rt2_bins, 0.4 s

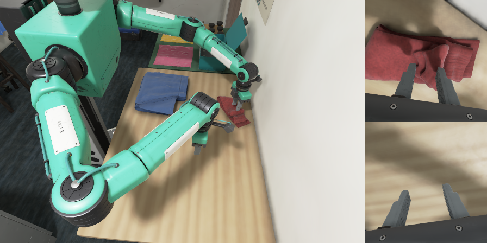R 539 -288 169, 0 1 -100, 0 -100 -1, 52. L 734 47 60, 0 0 -100, 37 -93 0, 32. Base. Camera 504 -701 804, -4 63 -77, 100 9 3

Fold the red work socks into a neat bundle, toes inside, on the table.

0 128 128 128 128 128 128 135 137 112 136 132 127 136 163 128 128 128
